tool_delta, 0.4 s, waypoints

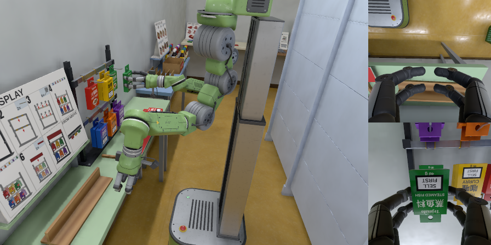R -255 378 1161, -99 1 14, -14 1 -99, 65, tips 19 -40 146, 18 41 146, -18 41 146, -18 -40 146. L -164 586 621, -17 99 2, -14 0 -99, 15, tips 18 15 130, 18 -15 131, -18 -15 131, -18 16 131. Base. Camera 698, 3 47 88, 100 -6 0

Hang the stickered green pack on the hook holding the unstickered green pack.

R500506506500499500485t500514498i500479497m500479497r500521497 L500500500500500500499t500500500i500500500m500500500r500500500
